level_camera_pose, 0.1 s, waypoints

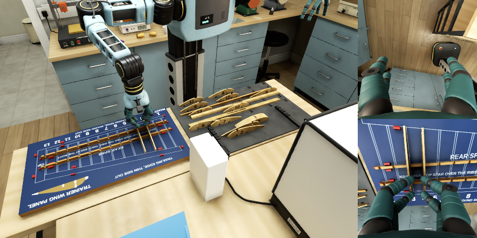R -159 546 620, 0 100 -1, -95 0 -32, 11, tips 19 -13 131, 19 14 131, -19 14 131, -19 -14 131. L 668 371 1198, 0 100 0, -83 0 -55, 112, tips 19 66 131, 19 -66 131, -19 -66 131, -19 66 131. Base. Camera 1482, -2 66 75, 100 3 0
R460637405500600499405500468011t500500500i500500500m500500500r500500500 L667593549500600500417500445112t500500500i500500500m500500500r500500500 B500500500

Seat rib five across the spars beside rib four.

R477637412500600499401500487011t500502500
